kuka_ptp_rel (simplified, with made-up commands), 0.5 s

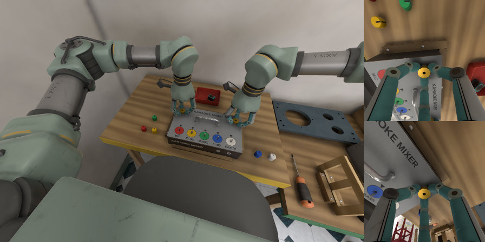R joints 109 27 -113 105 -102 86 -65, 474 -109 74, 0 0 -100, 39 -92 0, 20, tips 0 -18 146, 15 9 146, -16 9 146. L joints 93 31 -91 107 -123 109 65, 473 115 73, 0 0 -100, 91 41 0, 20, tips 0 18 146, 16 -9 147, -15 -9 146. Torso joints 266. Base. Camera 99 19 494, 59 16 -79, 25 -97 0

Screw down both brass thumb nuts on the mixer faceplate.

R: PTP_REL {A1 -2.15, A2 0.80, A3 3.32, A4 0.12, A5 -3.07, A6 3.51, A7 59.38}
R: GRIP(4.5)
L: PTP_REL {A1 4.21, A2 -0.41, A3 -5.76, A4 -0.56, A5 5.71, A6 -5.94, A7 -57.88}
L: GRIP(4.4)
L: SET_thumb({thumb_x 0.0, thumb_y -1.6, thumb_z -1.0})
L: SET_index({index_x -1.6, index_y 1.2, index_z -1.0})
L: SET_middle({middle_x 3.0, middle_y 1.3, middle_z -2.5})
SET_torso({t1 -1.2})
